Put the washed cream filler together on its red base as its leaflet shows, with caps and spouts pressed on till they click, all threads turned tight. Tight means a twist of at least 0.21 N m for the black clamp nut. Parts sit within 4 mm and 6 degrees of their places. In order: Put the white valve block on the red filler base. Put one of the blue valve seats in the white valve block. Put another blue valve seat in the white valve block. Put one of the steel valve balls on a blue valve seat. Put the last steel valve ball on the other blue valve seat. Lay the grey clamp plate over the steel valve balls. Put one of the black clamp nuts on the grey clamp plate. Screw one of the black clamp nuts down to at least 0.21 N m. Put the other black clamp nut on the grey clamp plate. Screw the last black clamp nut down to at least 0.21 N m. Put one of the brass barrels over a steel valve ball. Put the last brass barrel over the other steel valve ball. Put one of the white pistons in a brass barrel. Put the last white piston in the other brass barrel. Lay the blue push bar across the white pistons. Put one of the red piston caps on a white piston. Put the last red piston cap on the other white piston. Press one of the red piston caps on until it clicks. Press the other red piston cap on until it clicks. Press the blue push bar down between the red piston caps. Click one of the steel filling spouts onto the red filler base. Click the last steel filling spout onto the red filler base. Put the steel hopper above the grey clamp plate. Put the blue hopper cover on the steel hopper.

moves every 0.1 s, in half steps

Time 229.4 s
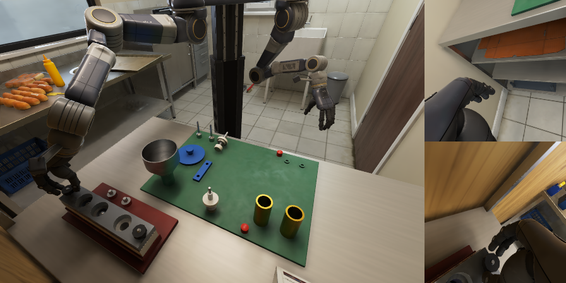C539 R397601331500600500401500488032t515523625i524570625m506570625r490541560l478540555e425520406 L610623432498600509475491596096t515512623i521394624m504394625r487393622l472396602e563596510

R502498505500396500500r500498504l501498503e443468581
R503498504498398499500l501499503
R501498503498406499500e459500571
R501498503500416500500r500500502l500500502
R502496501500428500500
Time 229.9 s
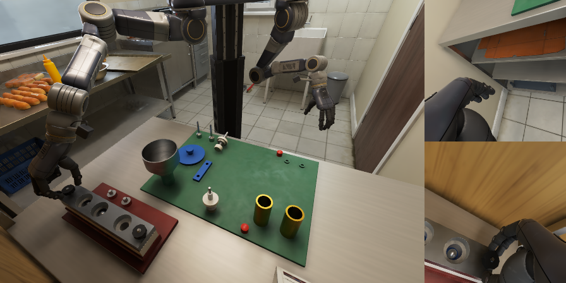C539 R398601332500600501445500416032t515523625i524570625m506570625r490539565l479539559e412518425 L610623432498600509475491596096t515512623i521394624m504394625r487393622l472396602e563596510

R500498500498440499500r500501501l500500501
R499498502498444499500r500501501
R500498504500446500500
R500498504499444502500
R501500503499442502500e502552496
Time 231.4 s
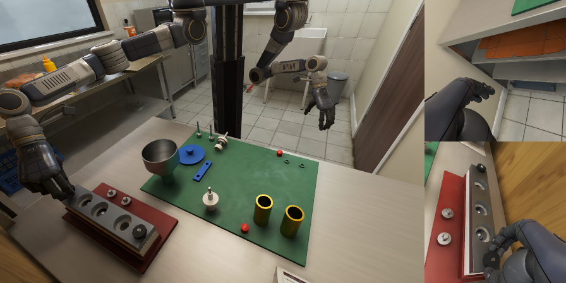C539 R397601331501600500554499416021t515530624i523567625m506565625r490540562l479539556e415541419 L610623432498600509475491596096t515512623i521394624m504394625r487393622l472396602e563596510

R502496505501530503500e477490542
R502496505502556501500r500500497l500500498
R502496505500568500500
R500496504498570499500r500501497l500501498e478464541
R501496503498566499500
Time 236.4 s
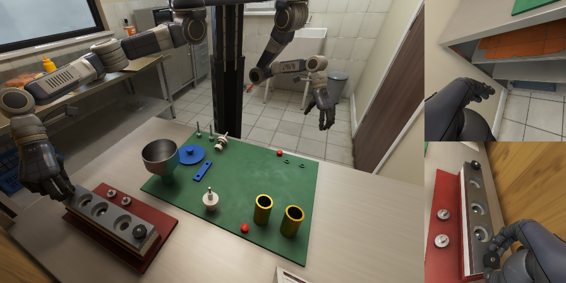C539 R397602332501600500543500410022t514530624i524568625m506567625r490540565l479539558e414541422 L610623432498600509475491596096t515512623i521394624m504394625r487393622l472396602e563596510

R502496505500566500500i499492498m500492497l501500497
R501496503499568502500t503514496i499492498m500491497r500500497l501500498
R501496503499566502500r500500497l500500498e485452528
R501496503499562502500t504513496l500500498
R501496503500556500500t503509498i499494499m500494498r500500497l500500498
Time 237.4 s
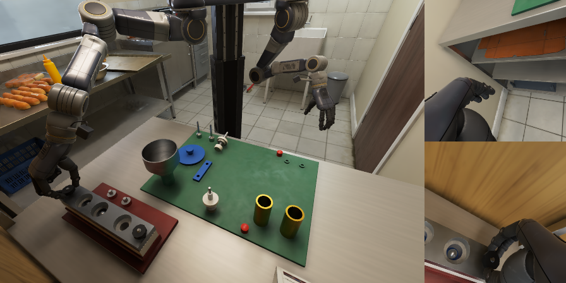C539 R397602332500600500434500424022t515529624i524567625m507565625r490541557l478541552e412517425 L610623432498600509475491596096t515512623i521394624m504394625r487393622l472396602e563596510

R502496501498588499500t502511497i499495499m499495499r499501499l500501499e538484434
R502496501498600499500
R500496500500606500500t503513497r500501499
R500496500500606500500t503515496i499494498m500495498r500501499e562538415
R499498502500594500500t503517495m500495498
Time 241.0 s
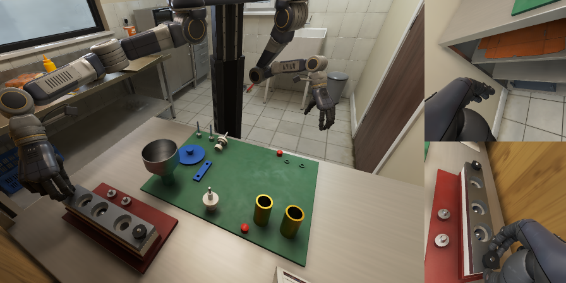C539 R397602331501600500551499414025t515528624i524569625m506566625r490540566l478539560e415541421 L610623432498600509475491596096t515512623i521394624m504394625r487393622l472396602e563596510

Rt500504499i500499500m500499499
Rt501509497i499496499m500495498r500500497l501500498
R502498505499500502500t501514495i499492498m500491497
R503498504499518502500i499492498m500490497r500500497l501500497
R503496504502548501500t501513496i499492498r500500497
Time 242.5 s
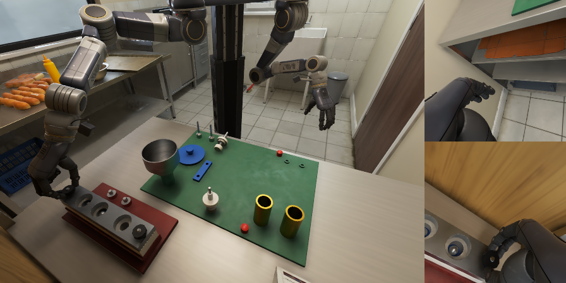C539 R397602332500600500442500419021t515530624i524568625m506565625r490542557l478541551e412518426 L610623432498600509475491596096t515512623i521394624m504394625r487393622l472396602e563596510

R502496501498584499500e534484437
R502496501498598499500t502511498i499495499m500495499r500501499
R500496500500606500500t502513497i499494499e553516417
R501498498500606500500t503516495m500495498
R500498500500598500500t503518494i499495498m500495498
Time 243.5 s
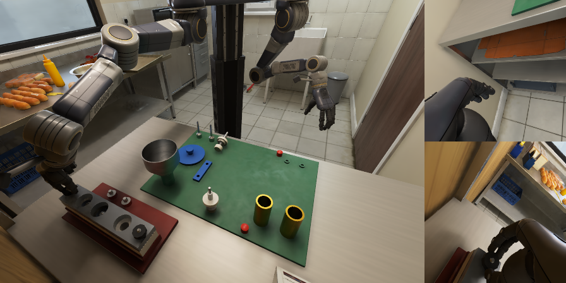C539 R398602332499600500411500545021t513529624i523566625m506563625r490543556l478542551e437530394 L610623432498600509475491596096t515512623i521394624m504394625r487393622l472396602e563596510

Rt501497500i500503500m500503500
Rt501497500i500504500m500504500
Ri500502500
Rm500502500
Rt501499500m500502500r500499502l500499501
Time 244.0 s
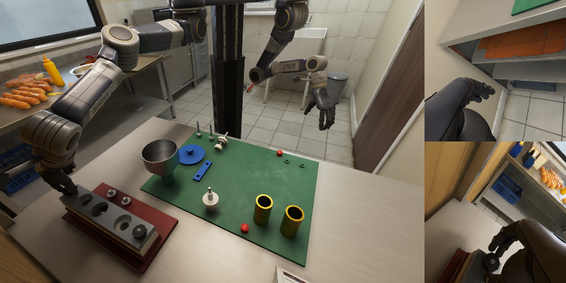C539 R397602331500600500411500546030t513524624i523569625m506568625r490543556l478542551e437530394 L610623432498600509475491596096t515512623i521394624m504394625r487393622l472396602e563596510

R501498503500488500500m500502500r500497503l501497503
R501498503500462500500t502499500i500501500m500502500r500498506l501498505e462462532
R500496504500442500500r500499504
R501498507500428500500t501500500l500500502
R503498504500410500500r500500502l500500502
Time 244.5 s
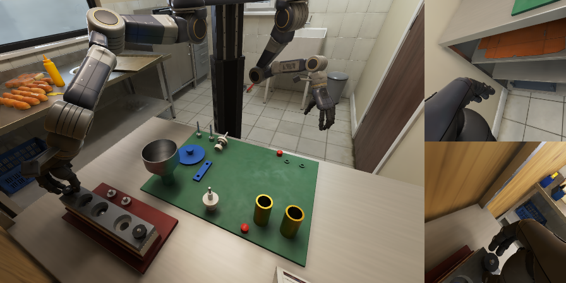C539 R397602332500600500400500499032t515523624i523570625m506570625r490541561l478539556e427521403 L610623432498600509475491596096t515512623i521394624m504394625r487393622l472396602e562596510

R503498504500398500500e441462580
R503498504500396500500r500500502
R503498504500400500500r500500502l501500502e455492576
R502496501498410499500r500500502
R500496500498424499500r500500502
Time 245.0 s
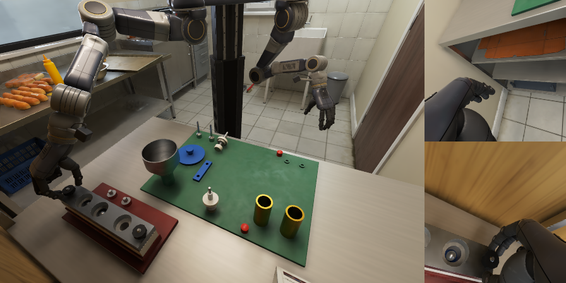C539 R397602332500600500439500421032t515523624i523570625m506570625r490540565l479539559e413517424 L610623432498600509475491596096t515512623i521394624m504394625r487393622l472396602e563596510

R499498502498436499500r500500502l500500501
R499498502498442499500
R501498503500446500500e488546527
R501498503500446500500
R501498503500444500500
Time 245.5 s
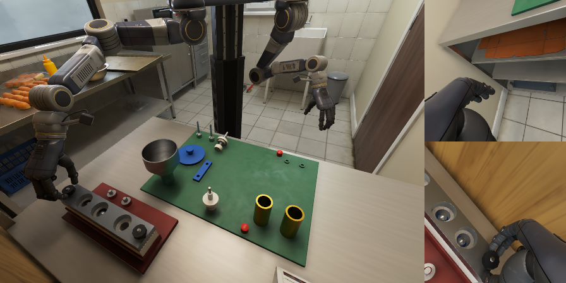C539 R397601332501600500483500402032t515523624i523570625m506570625r490540566l479539560e408529433 L610623432498600509475491596096t515512623i521394624m504394625r487393622l472396602e563596510

R501500503499440502500
R501500503499436502500
R501500503501432503500t500505500i500496500m500496500e520532454
R501498503501430503500
R501496503500442500500i500501500m500496500
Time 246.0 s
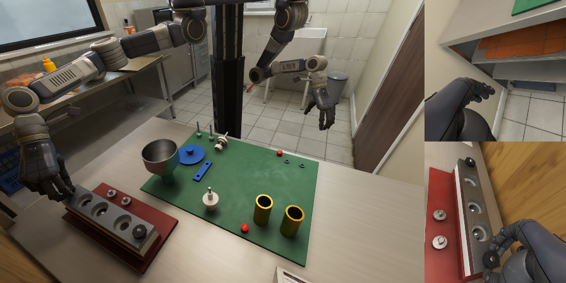C539 R397601332500600500546500411026t515527624i524569625m506567625r490540566l479539560e413540425 L610623432498600509475491596096t515512623i521394624m504394625r487393622l472396602e563596510

R503498504500468500500t500504500m500501500
R502498505499504502500t501500500i500499500m501500500
R501498507499542502500t501505499i500495500m500498500r500500499l500500499
R501498507500564500500t501506498i500495499m500496499r500500497l501500497e467480566
R500498504500568500500t501507498i500495499m500495498
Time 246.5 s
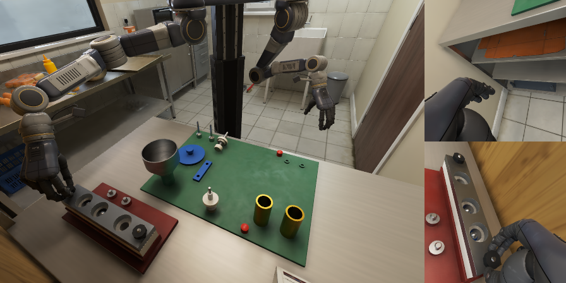C539 R397602332500600500529500404023t515530624i524569626m506568626r490540565l479539558e411539429 L610623432498600509475491596096t515512623i521394624m504394625r487393622l472396602e563596510

R501498503500566500500t501508498i499494499m500493498r500500497l501501497
R501496503500562500500t501509498m500493498r500500497l501501497
R501496503499558502500t502510497i499494498
R499496502499556502500t502512496i499493498m500493497r500500497l500500498e506434485
R499496502498554499500t502511496l500500498
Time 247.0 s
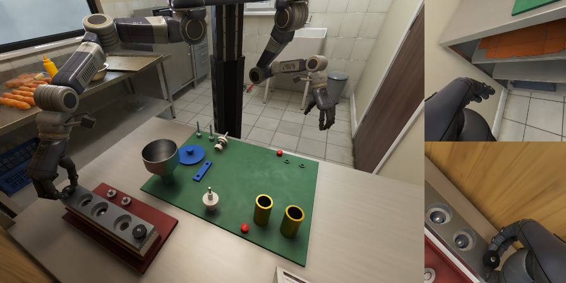C539 R398602332500600500469500405022t516530624i524568625m507566625r490540560l479540554e409526432 L610623432498600509475491596096t515512623i521394624m504394625r487393622l472396602e563596510

R501496503498556499500t501508498i499495499m499495498r500501497l500500498
R501496503500562500500l500501498e526448455
R501496503500570500500r500501498
R499496502500582500500t500510498i499494499m500495499e527496451
R500496500498596499500r499501499l500501499
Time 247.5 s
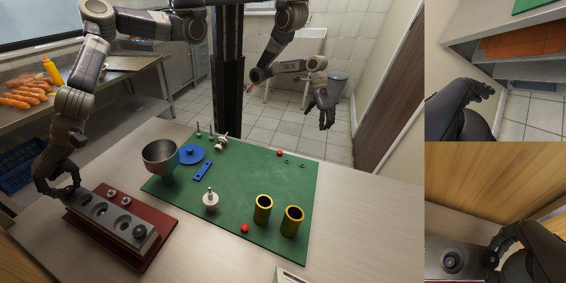C539 R398602332500600500417500444022t516529624i524567625m506565625r490541557l479541552e415516420 L610623432498600509475491596096t515512623i521394624m504394625r487393622l472396602e563596510

R499498502498604499500
R499498502500606500500t501514496r499501499e558532413
R499498502500602500500t502516495i499495498r500501499
R499498502500586500500t502518494i499494498m500496498
R499498502500572500500t503518494
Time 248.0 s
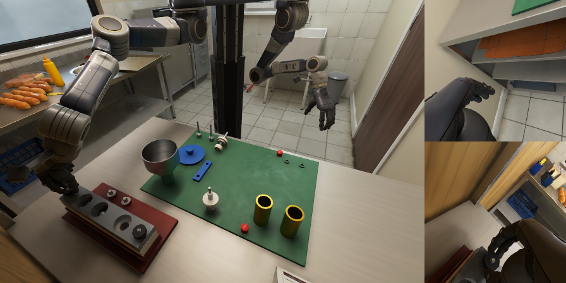C539 R398602332500600500403500523021t513529624i524565625m506564625r490543556l478542551e429525400 L610623432498600509475491596096t515512623i521394624m504394625r487393622l472396602e563596510

R498498504500554500500t502510498i499497500m500497499
R497498505500528500500t501500500i500499500m500499500
Rt501498500i500501500m500501500
R500498504t501498500i500503500m500503500
Rt501498500i500505500m500504500
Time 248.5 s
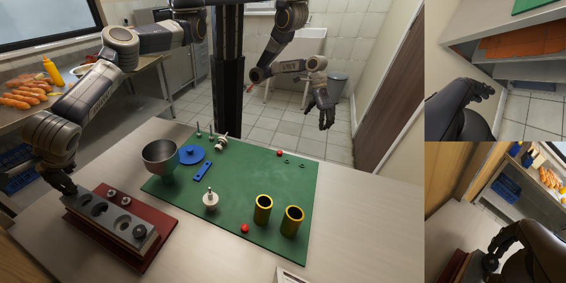C539 R397602332499600500412499547027t513524624i524567625m506566625r490543556l478542551e437531394 L610623432498600509475491596096t515512623i521394624m504394625r487393622l472396602e562596510

Ri500502500
Rm500502500
hold
R501498503500486500500e486484509
R501498503500462500500
R501498503498444499500t501500500i500501500m500501500r500498502l500498502
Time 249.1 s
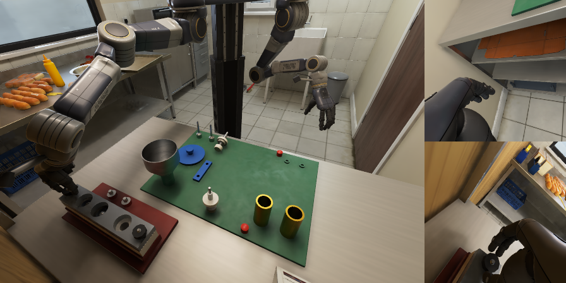C539 R397602332499600500408499539030t514524624i524569625m506569625r490543556l478542551e433527397 L610623432498600509475491596096t515512623i521394624m504394625r487393622l472396602e562595511

R502498505499426497500r500498503l501498503e440452561
R503496504500408500500r500498506l501498505
R503498504500398500500
R503498504500396500500r500500504e447478583
R501498503500400500500i500501500r500500503l500500502
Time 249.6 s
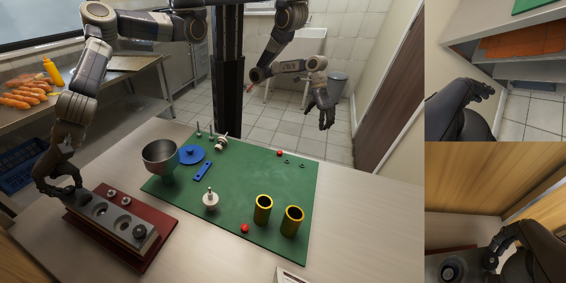C539 R397602332500600500412500452031t515523624i524570625m506570625r490540562l479539556e417517417 L610623432498600509475491596096t515512623i521394624m504394625r487393622l472396602e563596510

R501496503498410499500e463508564
R502496501498424499500r500500502l500500502
R502498501498436499500r500500502
R500498500498442499500l500500502
R499498502499444502500
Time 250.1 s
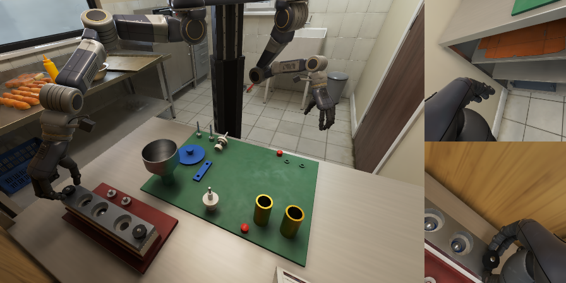C539 R397602332501600500463500407032t515524624i524571625m506570625r490540566l478539559e409524431 L610623432498600509475491596096t515512623i521394624m504394625r487393622l472396602e563596510

R500498504499446502500
R500498504500444500500e499554511
R501500503500440500500
R502500501500436500500
R501498503499432502500t500505500i500501500m500496500
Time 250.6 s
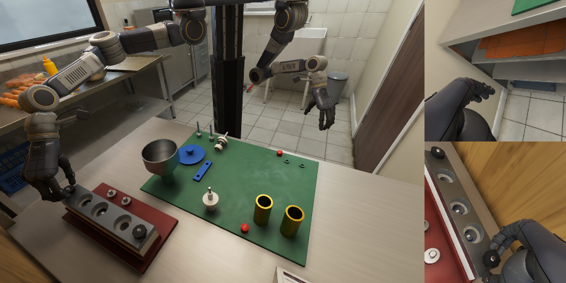C539 R397602332501600500517500401032t515524624i524571625m506570625r490540566l478539560e410539431 L610623432498600509475491596096t515512623i521394624m504394625r487393622l472396602e563596510

R501498503499430502500
R501498503499442502500t500505500m500496500
R503500504500470500500t500504500m500501500
R503498504t500503499i500498500m500499499
Rt501508497i499495499m500496498r500500497l501500498
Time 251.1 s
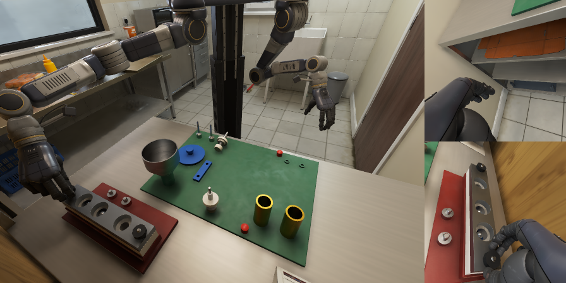C539 R397602332501600500553499415025t515530624i524572625m506568625r490540566l478539560e415542420 L610623432498600509475491596096t515512623i521394624m504394625r487393622l472396602e563596510

Rt501509497i499494499m500494498
R501496503501512503500t501511497i499495499m500493498r500500497l501501497e491490518
R503496504501540503500t501512497i500494499m500492498r500500497
R502496505500562500500t501508498i500497500m500495499r500500497l501500498
R502496505498568499500r500500497l500500498e474474552
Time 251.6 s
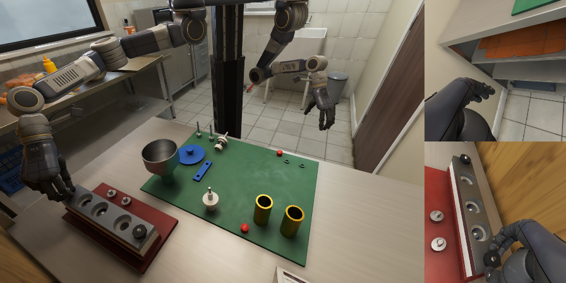C539 R397602332500600500530500404022t514532624i524569625m506567625r490540562l479540556e411540429 L610623432498600509475491596096t515512623i521394624m504394625r487393622l472396602e563596510

R501496503498566499500t502510497i499496499m500493497r500500497l500500498
R501496503499562502500t502511497i499494499m500492497l500500498
R501496503499558502500i499495499r500501497l500501498
R501496503498556499500t501507498i499497499m500495498l500501498e505432487
R499496502498556499500l500501498
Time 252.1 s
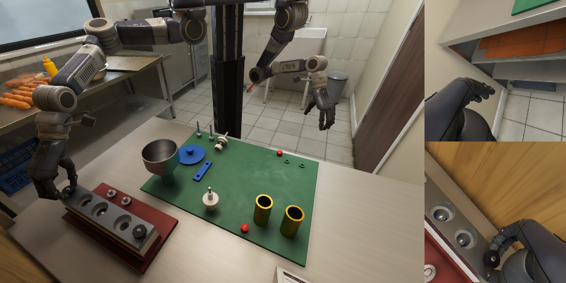C539 R397602332500600500479500402021t515531624i524569625m506567625r490541558l479540553e409526432 L610623432498600509475491596096t515512623i521394624m504394625r487393622l472396602e563596510

R500496500500556500500r499501499
R502496501501562498500t501509498i500496500m500494499l500501499
R502496501501572498500t501511497i500495499r500501499
R502496501500582500500t501510497i500496499m500495499r500502499
R500496500499594502500t501512497i499495499m500495498e533512438
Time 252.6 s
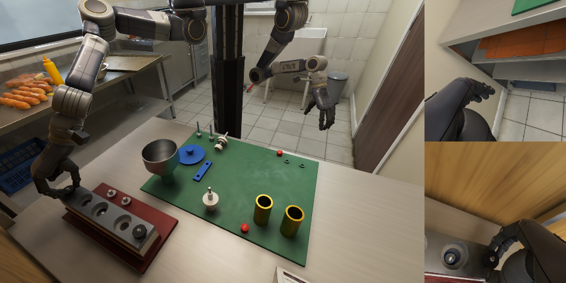C539 R398602332500600501422501437021t515531624i524568625m506565625r490542556l478542551e415516420 L610623432498600509475491596096t515512623i521394624m504394625r487393622l472396602e563596510

R500496500498604499500t502514496m500494498
R500496500498608499500t502516495i499495499
R500496500500602500500t503518495e566540415
R499496502500586500500t504518495
R497496501500572500500m500494498
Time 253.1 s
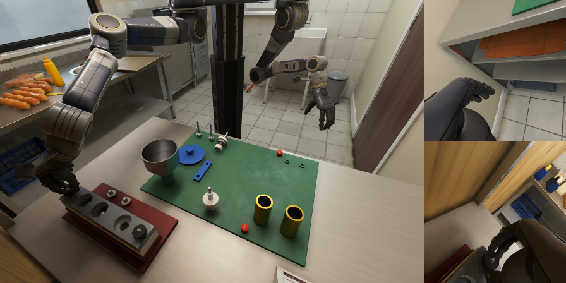C539 R398602332500600500403500523021t513530624i523567625m506564625r490543556l478542551e429525401 L610623432498600509475491596096t515512623i521394624m504394625r487393622l472396602e563596510

R496496503500554500500t503510498i500498500m500497499
R497498505500528500500t501501500i500499500m500499500
Rt500499500i500501500m500501500
R498498504t501498500i500503500m500503500
Rt501498499i500505500m500504500
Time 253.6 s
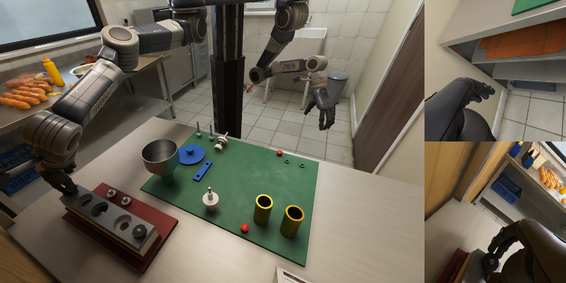C539 R397602332499600500411499546026t512526625i523568625m506565625r490543556l478542551e437530394 L610623432498600509475491596096t515512623i521394624m504394625r487393622l472396602e562596511

Ri500501500
Ri500499500
hold
R501498503500488500500t501501500
R501498503500462500500e458468532 Le501502498
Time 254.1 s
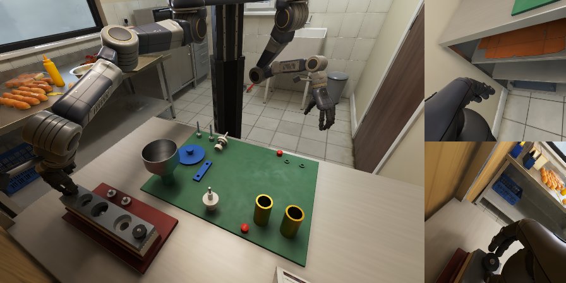C539 R397602332500600500410500543029t512525624i524568625m506568625r490543556l478542551e435530395 L610623432498600509475491596096t515512623i521394624m504394625r487393622l472396602e562596510

R500498504500442500500
R501498507501428498500
R502496505500410500500e439454572
R503498504498398499500
R503498504498394499500e447474583
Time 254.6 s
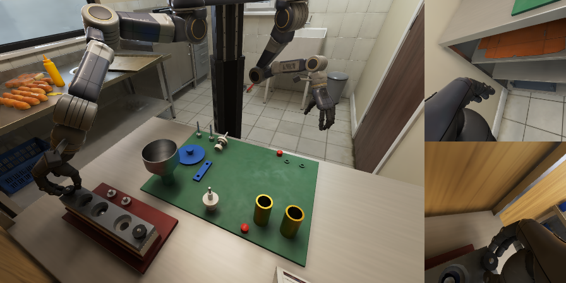C539 R397602332500600500404500471029t513525624i524568625m506568625r490543556l478542551e419519413 L610623432498600509475491596096t515512623i521394624m504394625r487393622l472396602e562596510

R502498501500400500500t500499500m500501500r500499502l500499501
R501496503500410500500t501499500i500501500r500497503l500500503
R502498501498422499500m500501500r500497503l500500503
R502498501498434499500t501499500m500501500r500498503e479530539
R499498502498442499500r500500502l500500501
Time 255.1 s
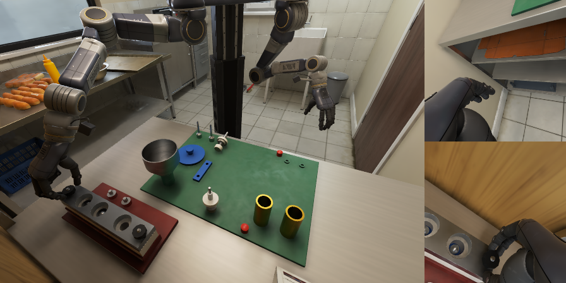C539 R397602332500600500454501411031t514524624i524570625m506570625r490540559l478542554e410522429 L610623432498600509475491596096t515512623i521394624m504394625r487393622l472396602e563596510

R499496502497446501500l500499501
R500498504499446502500r500500502l500500502
R500498504502444501500l501498503
R501500503500440500500r500500502l501498503
R503500504499436502500i500499500r500500502
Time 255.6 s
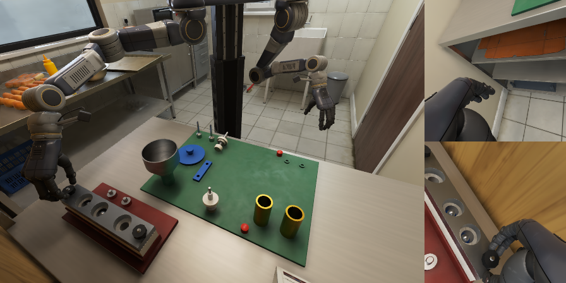C539 R397602332501600500499500400032t514523624i524571625m506570625r490540562l478540557e409537433 L610623432498600509475491596096t515512623i521394624m504394625r487393622l472396602e563596510

R503498504499432502500t501504500i500501500m500495500r500500504l501499502e519526460
R499498502501430503500
R501498503499442502500m500501500
R503498504500470500500t500503500
R502498505502504501500t500503500
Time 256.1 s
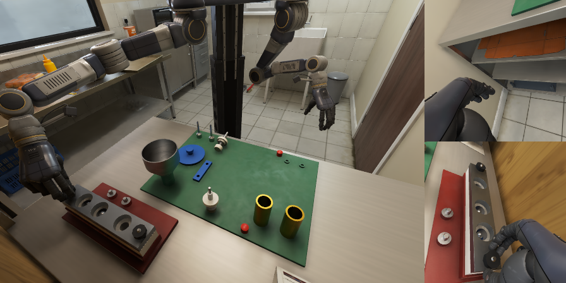C539 R397602332501600500553499415028t515528624i524572625m506570625r490540566l479539559e415541420 L610623432498600509475491596096t515512623i521394624m504394625r487393622l472396602e563596510

R500496504502540501500
R500498504500564500500t500499500m500499500
R503496504497568501500t501504499i500497500m500496499r500501499e472470556
R504496502497566501500t500502500i500495500m500495500r500501500
R502498501500562500500t501500500i500499500m500499500
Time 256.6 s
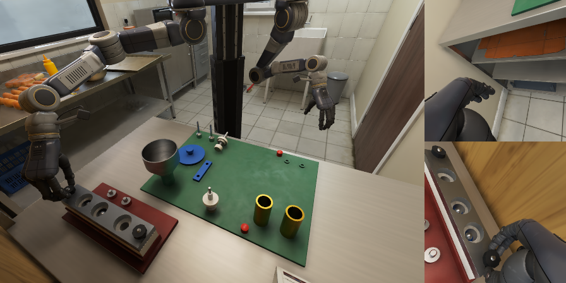C539 R397602332500600500505500400025t515530624i524570625m506569626r490540566l479539559e409536433 L610623432498600509475491596096t515512623i521394624m504394625r487393622l472396602e563596510

R501498503500558500500t501506498i499498499m500496498r500500499l500501499
R501498503498556499500t502513496i499496499m500494497r500500497l500500497e504438488
R501496503498554499500t501515495i499494498m500493497
R502496501500556500500t501514496i499493499m499493498r500500497l501500497
R500496500500562500500r500500497
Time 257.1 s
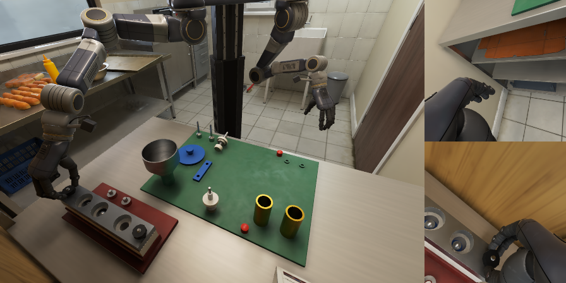C539 R397602332500600500459500409023t515531623i524570625m507568625r490540563l479539557e410520429 L610623432498600509475491596096t515512623i521394624m504394625r487393622l472396602e563596510

R500496500498572499500l501501498e527466449
R499496502498582499500m500494498r500500497l500500498
R499496502500594500500e542496425
R497496501500604500500r500501497l500500498
R497496501500608500500e560528414
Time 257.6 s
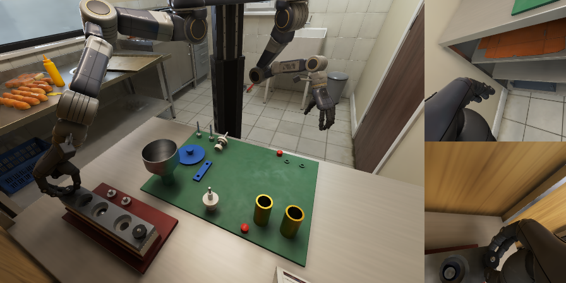C539 R398602332500600500405500470022t514530624i524568625m506566624r490541559l479539553e420517412 L610623432498600509475491596096t515512623i521394624m504394625r487393622l472396602e563596510

R496496503500602500500t503516495m500497499l500501499
R496496503500586500500r499501498l500501499
R495496504501574498500i499496499
R497496505501556498500t503509497i500498499m500498499r500500499
R496496507500530500500t501501500i500499500m500499500r501499501l500499501
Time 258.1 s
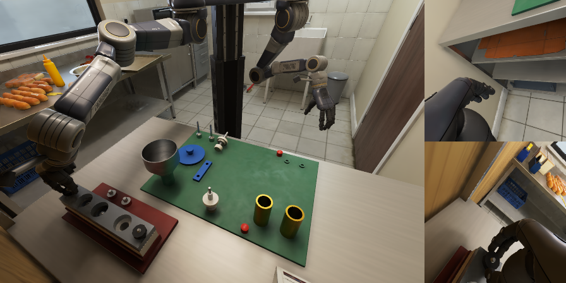C539 R398602331500600499408500539022t513530624i524568625m506566624r490542556l478540552e436529395 L610623432498600509475491596096t515512623i521394624m504394625r487393622l472396602e562596510

Rt500499500i500501500m500501500
Rt501498500i500503500m500503500r500500501
R500500504501500498500i500503500
R503500504i500501500
R504500502501488498500
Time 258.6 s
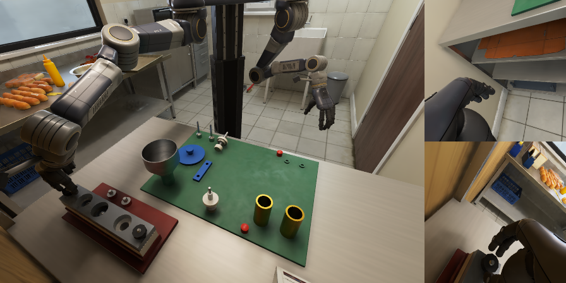C539 R397602332500600500411500546030t512524624i524570625m506568624r490541558l478539552e437530394 L610623432498600509475491596096t515512623i521394624m504394625r487393622l472396602e562596510

R501498503500462500500t501503499e460466533
R502498505500442500500
R501498507500428500500e444450558
R502498505500410500500
R500498504500398500500t499503500e441460580
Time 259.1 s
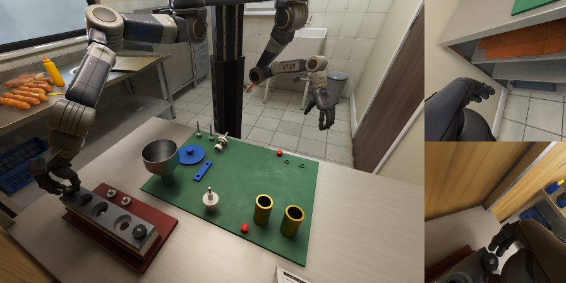C539 R397602332499600500400499490029t514525624i524570625m506569624r490541558l478539553e423519407 L610623432498600509475491596096t515512623i521394624m504394625r487393622l472396602e562596510

R503498504499394497500
R503498504501400498500t499503500e454492577
R501498503498410499500t499502500
R502498501497422501500t500499500
R501498503497434501500e475532546
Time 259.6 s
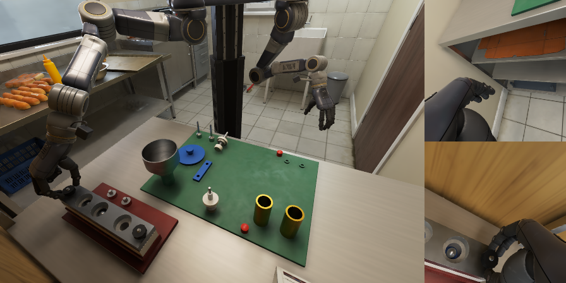C539 R397602332500600500444500417026t513528624i524570625m506569624r490541558l478539553e412518427 L610623432498600509475491596096t515512623i521394624m504394625r487393622l472396602e563596510

R502498501498442499500
R499496502500444500500t500499500i500499500
R500498504500444500500
R500500504500444500500i500498500
R501500503499442502500
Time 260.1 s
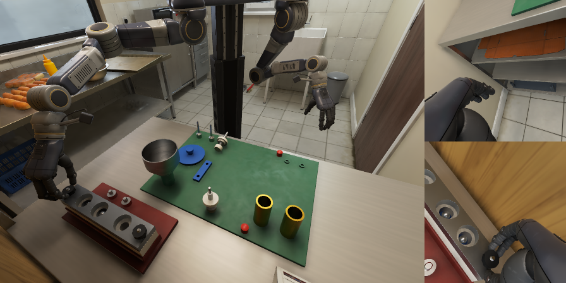C539 R397602332501600500494500400028t513526624i524570625m506569624r490541558l478539553e408533433 L610623432498600509475491596096t515512623i521394624m504394625r487393622l472396602e563596510

R501498503499436502500e511544474
R503498504500432500500t502503501i499500500m501497501r500499508l501500507
R501498503500430500500i500501500
R503500504499442502500t502504501m501501501
R504500505499468502500t501501499i500498499m500499499
